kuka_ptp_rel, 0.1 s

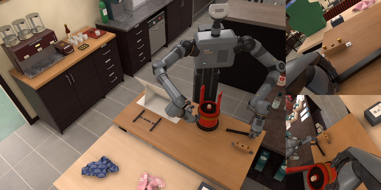R joints 73 61 -66 69 133 -94 30, 555 -198 307, -82 45 -35, 54 40 -74, 43, tips 17 17 123, 26 76 125, 6 77 125, -13 40 67. L joints 14 54 -46 105 32 -40 35, 535 204 16, -3 -10 -99, -94 33 -1, 10, tips 16 -32 123, 25 -58 125, 6 -58 124, -13 -40 61. Torso joints 777. Base. Camera 1499 -365 1361, -73 -11 -68, -4 99 -12

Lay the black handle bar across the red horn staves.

R: PTP_REL {A1 -0.02, A2 0.06, A3 0.01, A4 0.08, A5 0.01, A6 0.02, A7 0.00}
R: GRIP(43.0)
L: PTP_REL {A1 -0.08, A2 0.57, A3 0.32, A4 0.98, A5 0.22, A6 -0.54, A7 0.23}
L: GRIP(0.0)
